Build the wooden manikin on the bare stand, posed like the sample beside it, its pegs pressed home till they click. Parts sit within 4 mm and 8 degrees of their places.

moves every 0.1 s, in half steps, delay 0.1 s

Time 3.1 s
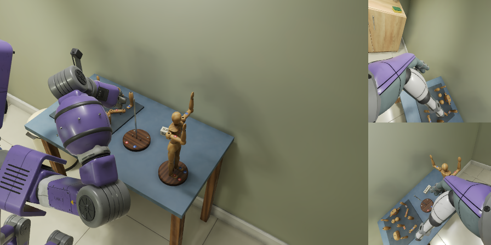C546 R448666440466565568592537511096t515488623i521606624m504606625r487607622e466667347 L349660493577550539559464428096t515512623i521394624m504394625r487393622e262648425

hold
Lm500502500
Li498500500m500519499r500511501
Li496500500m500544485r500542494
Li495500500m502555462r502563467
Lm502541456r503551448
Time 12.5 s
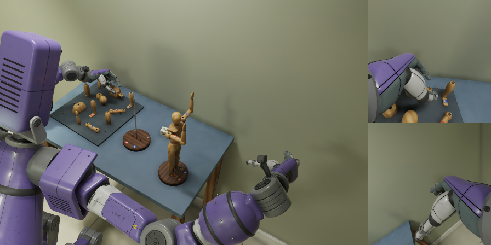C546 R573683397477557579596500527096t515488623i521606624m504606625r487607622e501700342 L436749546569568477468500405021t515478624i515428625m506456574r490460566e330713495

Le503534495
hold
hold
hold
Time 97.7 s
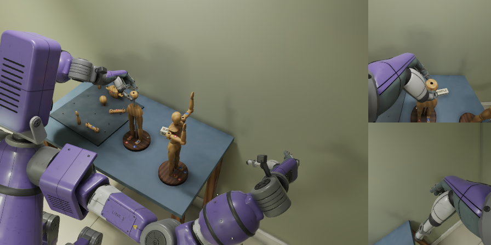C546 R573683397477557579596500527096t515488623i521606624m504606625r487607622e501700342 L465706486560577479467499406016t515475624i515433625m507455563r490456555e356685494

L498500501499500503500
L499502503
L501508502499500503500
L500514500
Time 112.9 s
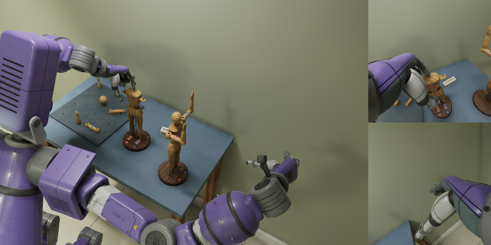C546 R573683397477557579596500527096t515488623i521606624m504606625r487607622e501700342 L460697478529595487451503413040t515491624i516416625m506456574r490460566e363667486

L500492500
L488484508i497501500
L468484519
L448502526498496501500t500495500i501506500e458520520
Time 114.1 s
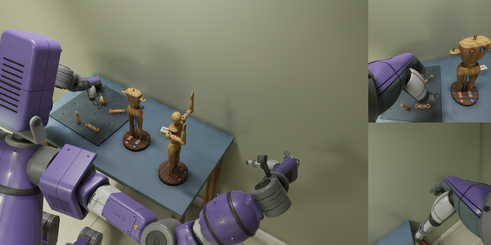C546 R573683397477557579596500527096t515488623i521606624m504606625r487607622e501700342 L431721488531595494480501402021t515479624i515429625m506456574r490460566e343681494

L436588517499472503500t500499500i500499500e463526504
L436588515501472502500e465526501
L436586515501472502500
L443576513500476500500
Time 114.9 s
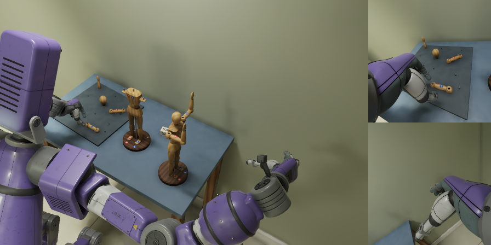C546 R573683397477557579596500527096t515488623i521606624m504606625r487607622e501700342 L409751494531595504513500401020t515477624i515428625m506456574r490460566e329697495

hold
hold
L511512501
L522528501e523510507
L528540503498502501500
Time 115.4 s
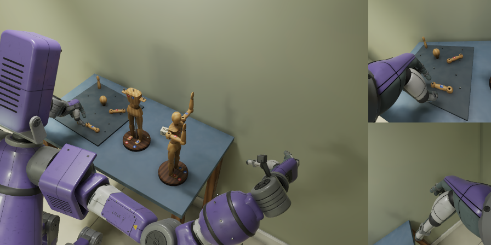C546 R573683397477557579596500527096t515488623i521606624m504606625r487607622e501700342 L411753494531595505514500401020t515477624i515428625m506456574r490460566e332698496

L531542504
L531542504
L530540502t500497500i500502500
L527536504t500495500i500504500
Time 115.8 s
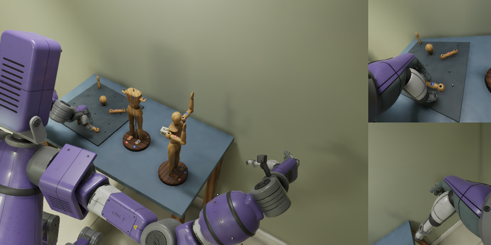C546 R573683397477557579596500527096t515488623i521606624m504606625r487607622e501700342 L417761495530595504513500401020t515477624i515429625m506456574r490460566e339704497

L522532503t500495500e526512502
L513518502t500495500i500504500e517504501
L506506500t500496500i500504500
Lt500496500i500504500
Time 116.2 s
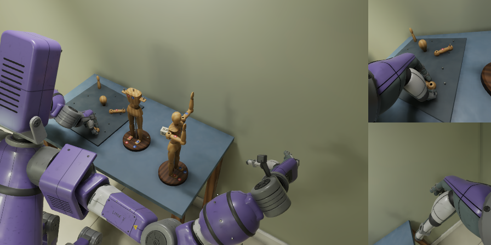C546 R573683397477557579596500527096t515488623i521606624m504606625r487607622e501700342 L421767495530595504513500401013t515472624i516432625m506456574r490460566e342706497

Lt500496500i500505500
Lt500498500i500503500
Lt500495499i500505499
Lt500490497i501510497m500500497r500500497
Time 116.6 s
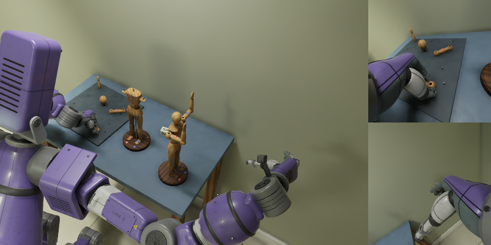C546 R573683397477557579596500527096t515488623i521606624m504606625r487607622e501700342 L421767495531595504513500401009t515469625i515436626m506456574r490460566e342706497

Lt501486495i502514495
L500496500m500500497r500500497
L502474499500502500500t501485496i502514496m500500497r500500497
L506448498500504500500t501485496m500500497
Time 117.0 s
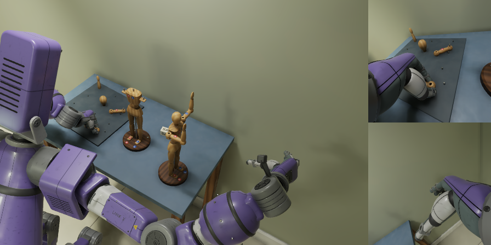C546 R573683397477557579596500527096t515488623i521606624m504606625r487607622e501700342 L421767495531595504513500401007t516468624i515437625m506456571r490460563e342706497

L518422496500510500500m500500497r500500497e499452498
L529406492500518500500m500500497r500500497e503442497
L535400492500522500500e504436494
L537398492500524500500m500500497r500499497
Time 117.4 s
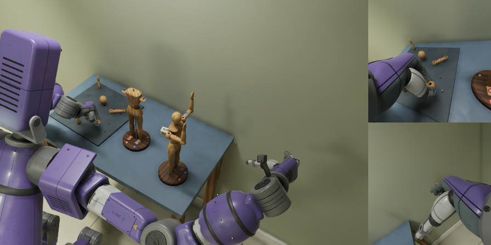C546 R573683397477557579596500527096t515488623i521606624m504606625r487607622e501700342 L425749494531595501503500400006t516467624i515437625m507456567r490460559e342694497

L537394492500524500500
L537396490500524500500m500500497
L537396490500524500500m500499498r500499499e510446486
L539394491500524500500
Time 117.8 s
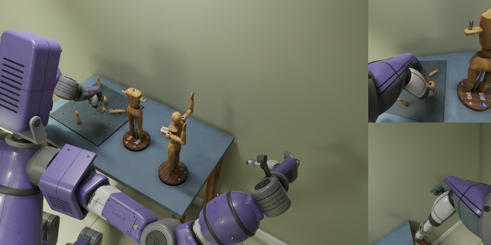C546 R573683397477557579596500527096t515488623i521606624m504606625r487607622e501700342 L432730492530595496488500401006t516467624i515437625m507456564r490459557e344686495

L537396492500524500500
L537398490500524500500
L539400489499524498500e524460483
L543400490499528498500e530460482
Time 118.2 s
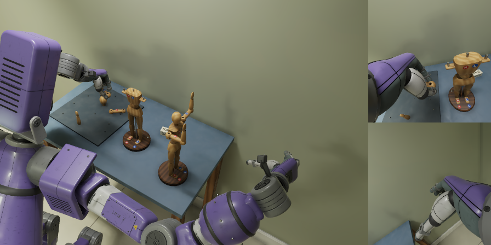C546 R573683397477557579596500527096t515488623i521606624m504606625r487607622e501700342 L440708490529595491471500404007t516467624i515437625m507455563r490458556e347676492

L549420488500532500500
L557442487500534500500t500486495i503515495r500499500
L559466486500536500500
L561484486499538498500
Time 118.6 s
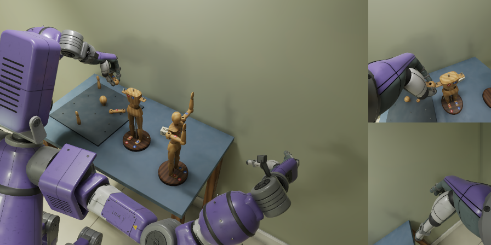C546 R573683397478557579596500527096t515488623i521606624m504606625r487607622e501700342 L452689487525595483447499415007t516467624i516437625m507455563r490457556e358670489

L561498486499538498500
L560506484501538497500
L560510484502538499500
L560512484500536500500
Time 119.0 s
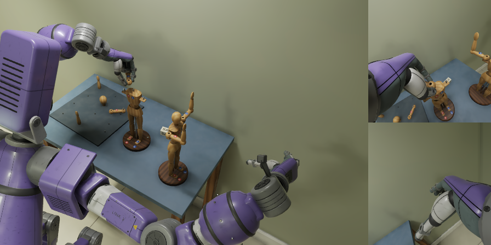C546 R573683397478557579596500527096t515488623i521606624m504606625r487607622e501700342 L463689484521595478428499430007t515468624i516437625m507455563r490457556e366673488

L552518486499532498500
L539526491499524498500e532518494
L521538495500514500500
L508542497500506500500
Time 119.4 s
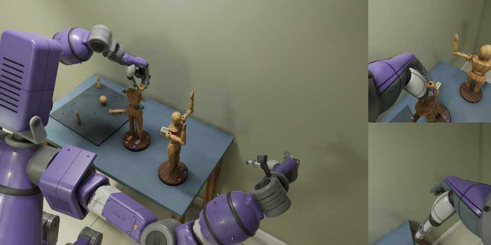C546 R573683397477557579596500527096t515488623i521606624m504606625r487607622e501700342 L475693481515595473413499450007t515468624i516437625m507455563r490457556e377678486

L502528499
L500510500
hold
hold
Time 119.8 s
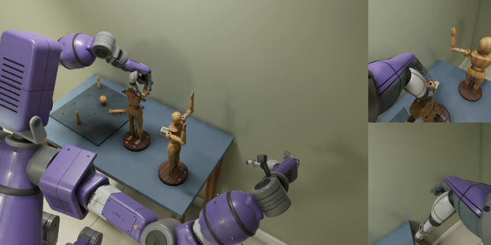C546 R573683397477557579596500527096t515488623i521606624m504606625r487607622e501700342 L475698481514595472412499452007t515468624i516437625m507455563r490457556e377681488

L498500501503504497500
L498502501505508496500
L498508501506508498500
L500512500502504499500
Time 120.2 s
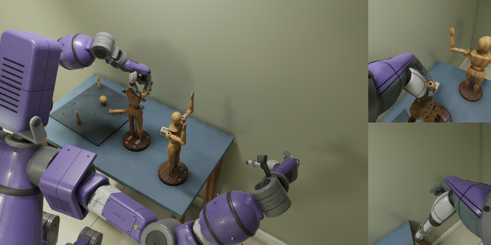C546 R573683397477557579596500527096t515488623i521606624m504606625r487607622e501700342 L475699481515595474411502455007t515468624i516437625m507455563r490457556e376682488

L500512500
L500512500
L500514500
L500514500t501486496
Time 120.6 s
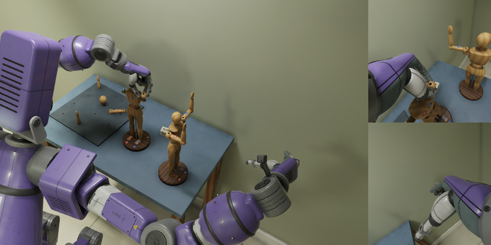C546 R573683397477557579596500527096t515488623i521606624m504606625r487607622e501700342 L475701481515595474410502456007t516468624i516437625m507455563r490457556e375683489

hold
hold
L500508500
hold
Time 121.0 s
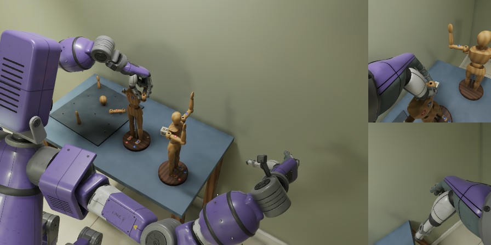C546 R573683397477557579596500527096t515488623i521606624m504606625r487607622e501700342 L475702481515595474411502455006t518467624i516437625m507455563r490457556e375684489

L500506500
L500494500
L500484500
L500484500
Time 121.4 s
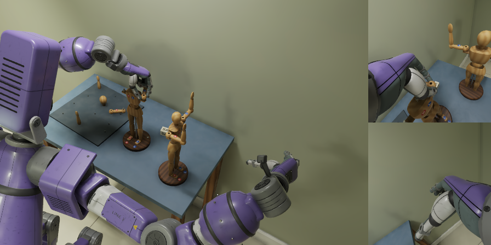C546 R573683397477557579596500527096t515488623i521606624m504606625r487607622e501700342 L475702481515596474411502455007t518467624i516437625m507455563r490457556e376683489

hold
L502498499
hold
hold
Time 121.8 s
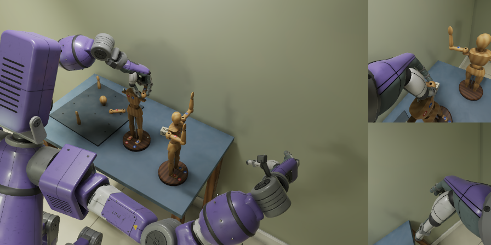C546 R573683397477557579596500527096t515488623i521606624m504606625r487607622e501700342 L475700481515596474410502456007t516468624i516437625m507455563r490457556e376682488

L498500501503506497500
L498500501504512494500
hold
hold
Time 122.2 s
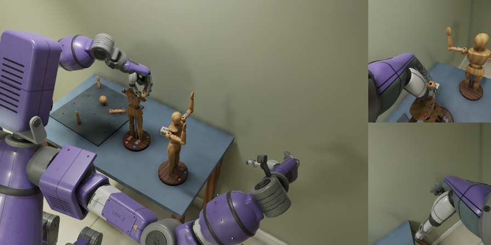C546 R573683397477557579596500527096t515488623i521606624m504606625r487607622e501700342 L475700481516596475409505459007t516468624i516437625m507455563r490457556e375683489

hold
hold
L502502499
L502504499
L500506500
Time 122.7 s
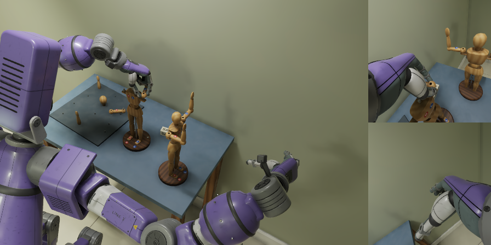C546 R573683397477557579596500527096t515488623i521606624m504606625r487607622e501700342 L475700481516596476408505460007t516468624i516437625m507455563r490457556e375684489

hold
L500506500
hold
L500500500
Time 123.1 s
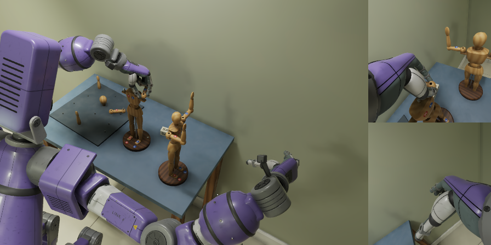C546 R573683397477557579596500527096t515488623i521606624m504606625r487607622e501700342 L475701481516596475408505460007t516468624i516437625m507455563r490457556e375684489

hold
hold
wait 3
L500496500
L500494500
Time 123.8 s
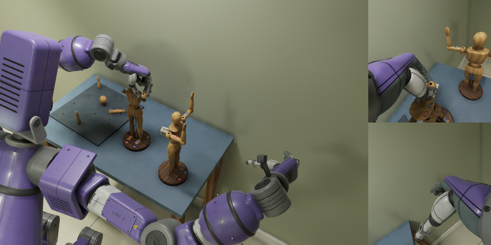C546 R573683397477557579596500527096t515488623i521606624m504606625r487607622e501700342 L475700481516596475408505460007t516468624i516437625m507455563r490457556e375684489

L497496499
L496500499500502500500
L496500499
Lt499486496
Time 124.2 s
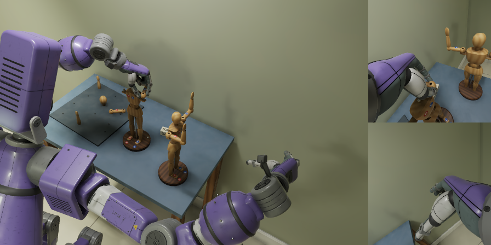C546 R573683397477557579596500527096t515488623i521606624m504606625r487607622e501700342 L474700481516596475408505461007t516467624i516437625m507455563r490457556e375684489

hold
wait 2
L500502500
L500504500
hold
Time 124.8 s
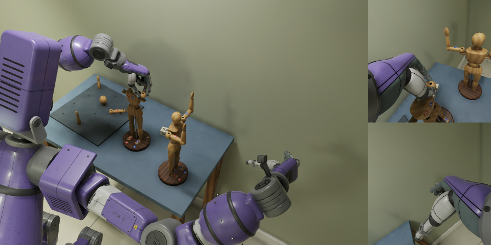C546 R573683397477557579596500527096t515488623i521606624m504606625r487607622e501700342 L474700481516596475408505461006t516467624i516437625m507455563r490457556e375684489

L498504501
L498506501
L500500500
hold
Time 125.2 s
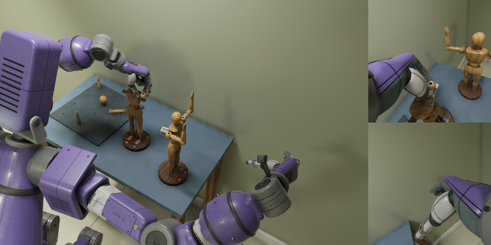C546 R573683397477557579596500527096t515488623i521606624m504606625r487607622e501700342 L474700481516596475408505461006t516467624i516437625m507455563r490457556e375684490

hold
hold
hold
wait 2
L501498502
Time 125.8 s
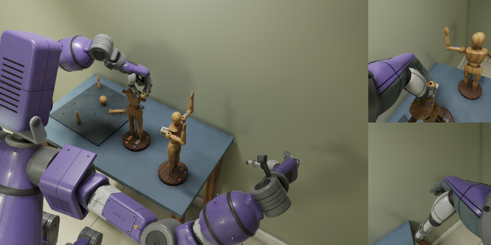C546 R573683397477557579596500527096t515488623i521606624m504606625r487607622e501700342 L474700481516596475408505461006t516467624i516437625m507455563r490457556e375684489

L503498503
L508498506499498498500
hold
L503500501500500500500
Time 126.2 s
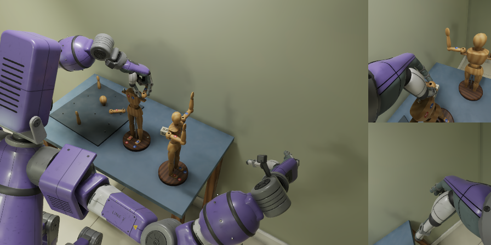C546 R573683397477557579596500527096t515488623i521606624m504606625r487607622e501700342 L475700481516595475408505460007t515468625i516438625m507455563r490457556e375684489

hold
hold
hold
L501502502
L501504502
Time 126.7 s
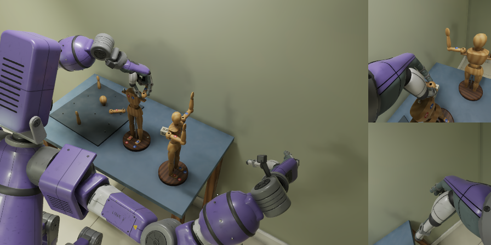C546 R573683397477557579596500527096t515488623i521606624m504606625r487607622e501700342 L475700481516596475408505461007t515468625i516438625m507455563r490457556e376684489

hold
L503506501
L503508501
L500500500
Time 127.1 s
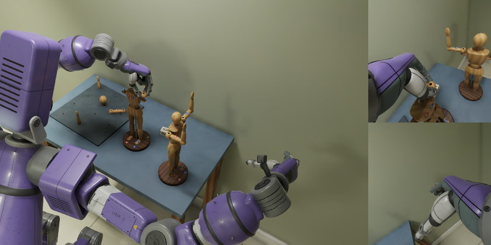C546 R573683397477557579596500527096t515488623i521606624m504606625r487607622e501700342 L475700481516595475408505461007t515468625i516438625m507455563r490457556e376684489

L501500502
hold
hold
Lt501485495i501513496
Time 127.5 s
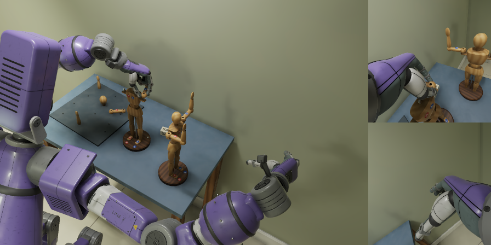C546 R573683397477557579596500527096t515488623i521606624m504606625r487607622e501700342 L475700481516596475408505461007t515468625i516438625m507455563r490457556e376684489

hold
hold
L501500497
L502500493
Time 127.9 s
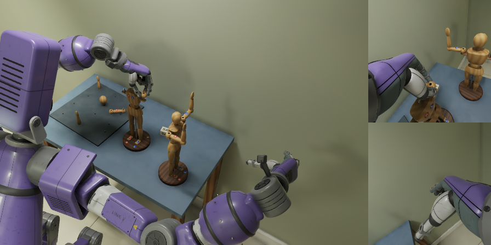C546 R573683397477557579596500527096t515488623i521606624m504606625r487607622e501700342 L475700481516596475408505461007t516468624i515438625m507455563r490457556e376684489

hold
hold
hold
hold
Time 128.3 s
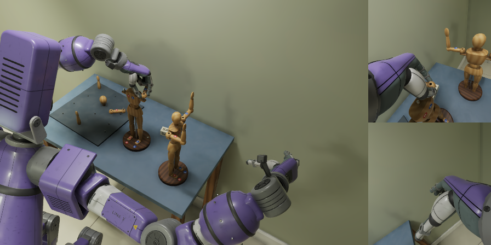C546 R573683397477557579596500527096t515488623i521606624m504606625r487607622e501700342 L475700480516596475408505461007t515468624i515437625m507455563r490457556e376684489

hold
L502500499
hold
hold
hold
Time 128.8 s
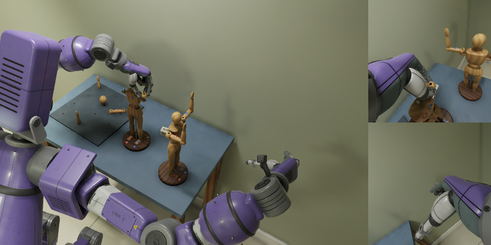C546 R573683397477557579596500527096t515488623i521606624m504606625r487607622e501700342 L475700480516596475408505461007t515468624i515437625m507455563r490457556e376684489

L502502499
L500504500
L500506500
L500500500
